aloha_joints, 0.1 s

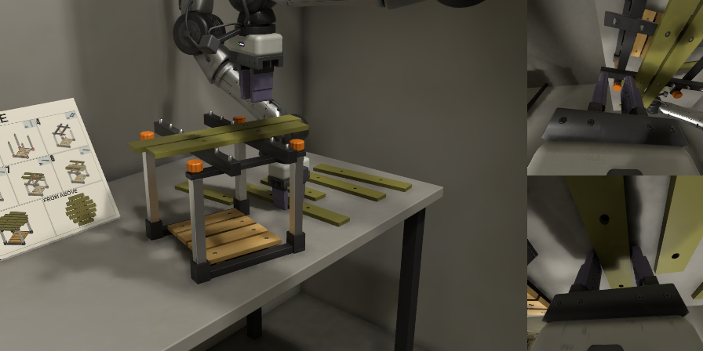R joints 7 0 -106 57 8 -55 13, 34 41 753, 0 -1 -100, -100 4 0, 50. L joints 37 50 -76 126 47 -86 -123, 320 200 1089, 0 0 -100, -27 -96 0, 23. Torso joints 652. Base. Camera 1087 901 1317, -70 -63 -35, -66 75 -1
[0.643, 0.877, -1.325, 2.199, 0.827, -1.506, -2.148, 0.25, 0.125, -0.003, -1.851, 0.989, 0.147, -0.968, 0.233, 0.53, 0.652, 0.000, 0.000, 0.000]

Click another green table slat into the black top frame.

[0.643, 0.877, -1.325, 2.199, 0.827, -1.506, -2.148, 0.25, 0.124, -0.003, -1.851, 0.991, 0.146, -0.970, 0.234, 0.34, 0.652, 0.000, 0.000, 0.000]
